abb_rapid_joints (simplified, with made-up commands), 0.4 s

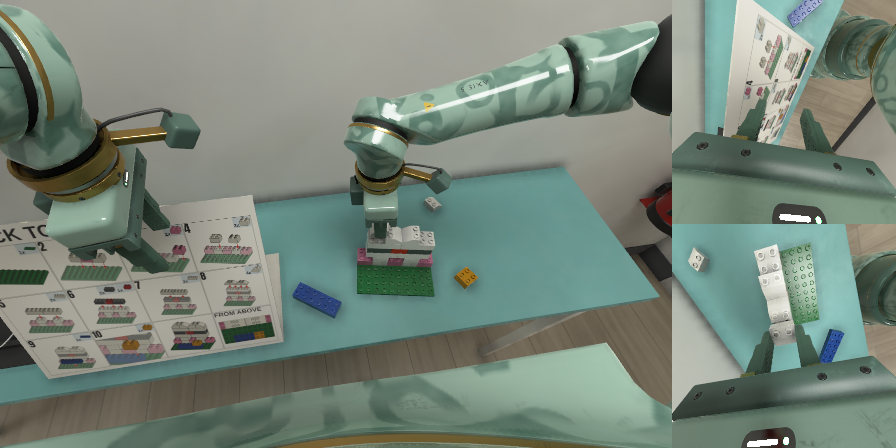R joints 95 29 -113 108 -124 90 -25, 402 -134 152, -2 -12 -99, -98 19 0, 30. L joints 104 49 -93 135 132 -108 37, 323 171 304, 1 0 -100, -99 -11 -1, 48. Torso joints 397. Base. Head -9 57. Camera 116 -11 620, 53 -8 -84, -15 -99 0
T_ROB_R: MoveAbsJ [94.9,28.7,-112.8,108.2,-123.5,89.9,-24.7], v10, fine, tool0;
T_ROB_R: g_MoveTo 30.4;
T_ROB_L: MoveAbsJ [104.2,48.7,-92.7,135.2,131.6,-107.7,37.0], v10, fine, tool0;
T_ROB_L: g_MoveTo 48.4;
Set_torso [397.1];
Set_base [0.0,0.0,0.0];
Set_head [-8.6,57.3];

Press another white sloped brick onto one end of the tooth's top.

T_ROB_R: MoveAbsJ [94.4,28.3,-112.9,107.6,-123.7,89.5,-24.7], v10, fine, tool0;
T_ROB_R: g_MoveTo 0.0;
Set_base [0.0,0.1,0.0];
